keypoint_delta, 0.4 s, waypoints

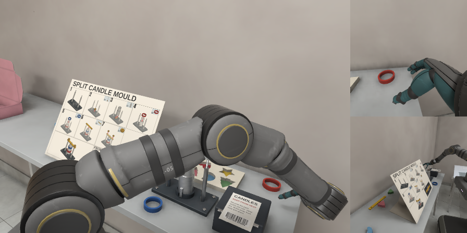R 378 458 626, -29 70 65, 87 -9 49, 71, tips 12 -3 105, 17 81 106, 4 81 105. Base. Camera 1313, 2 36 93, 100 -7 0

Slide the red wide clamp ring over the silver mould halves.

R502517576494499489479501497t500501500i500499500m500500500
